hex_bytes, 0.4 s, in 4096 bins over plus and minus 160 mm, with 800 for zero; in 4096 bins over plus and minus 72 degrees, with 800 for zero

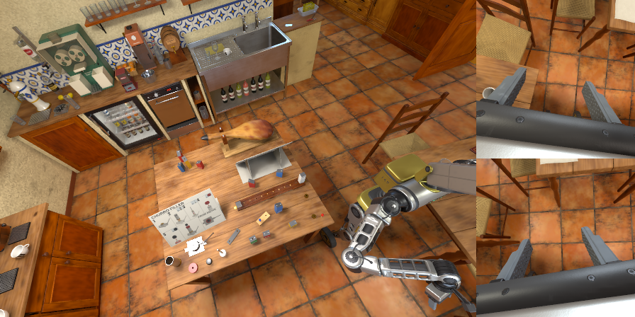R 668 1090 -50, 24 87 -44, -88 0 -48, 75. L 1133 1039 129, 11 87 -49, -97 -1 -23, 85. Base. Camera 1421, -12 83 54, 99 14 0

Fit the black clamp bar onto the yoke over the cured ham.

7F57FF803800800800519808801807800800800397B4279D679
